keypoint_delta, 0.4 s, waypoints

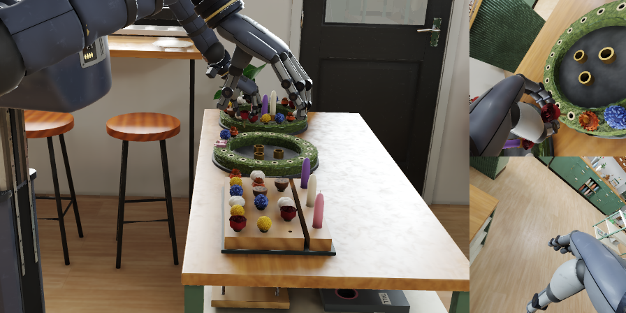R 48 230 847, 0 100 0, 98 0 -18, 96, tips 15 -12 123, 21 106 124, 4 106 125, -13 107 122, -28 104 102. L 51 524 1831, 4 98 20, -98 0 20, 25, tips 15 -26 124, 24 -65 125, 6 -66 125, -10 -42 56, -22 -41 51. Base. Camera 640, 1 34 94, 100 -3 0

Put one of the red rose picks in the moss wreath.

R500500500t500500500 L501506500514501497485501503t501492499i499505499m500502499r500500500l501501501 B500500500
